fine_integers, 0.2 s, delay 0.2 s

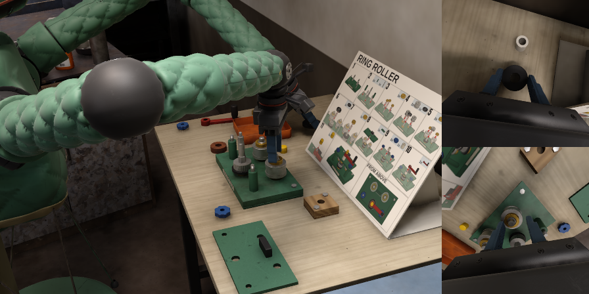R 671 -364 97, 0 -1 -100, -56 -83 0, 45. L 881 -131 40, 53 -2 -85, -5 -100 0, 52. Camera 255 -1399 700, 23 86 -46, 95 -30 -8
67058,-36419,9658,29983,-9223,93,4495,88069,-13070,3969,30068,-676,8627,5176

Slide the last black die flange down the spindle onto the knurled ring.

62572,-44896,9448,27904,-14532,90,3195,80952,-17510,9295,30095,-660,8627,4179
